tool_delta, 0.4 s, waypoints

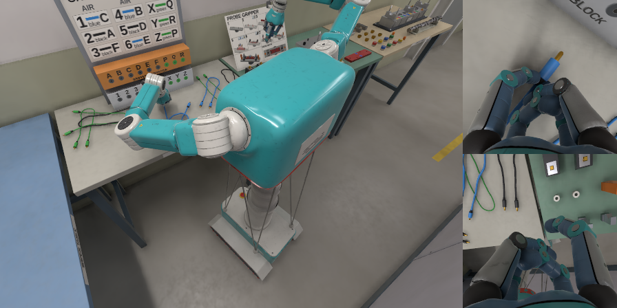R 184 484 1106, -19 98 8, 88 20 -42, 0, tips 0 15 98, 17 0 123, 0 -15 76, -17 0 123. L -336 724 912, -13 86 50, -22 -52 83, 0, tips 0 -15 99, 9 0 121, 0 15 77, -8 0 121. Base. Camera 1597, 1 78 62, 100 -1 0

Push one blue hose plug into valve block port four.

R500500500500499499500t500509487i499500499m500498502r501500499 L544515488497518471500t500491486i487500492m500502502r513500492 B501500500
